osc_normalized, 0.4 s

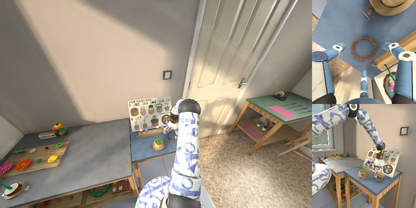R 516 -251 49, 0 0 -100, 100 9 0, 99, tips 0 -58 147, 50 29 147, -50 29 146. Base. Camera 21 117 811, 74 -32 -59, -39 -92 0

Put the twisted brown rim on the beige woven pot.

[0.000, -0.004, -0.049, 0.000, 0.000, 0.000, -0.41, 0.000, 0.000, 0.000, 0.000, 0.000, 0.000, 0.000, 0.000, 0.000, 0.000, 0.000, 0.000]
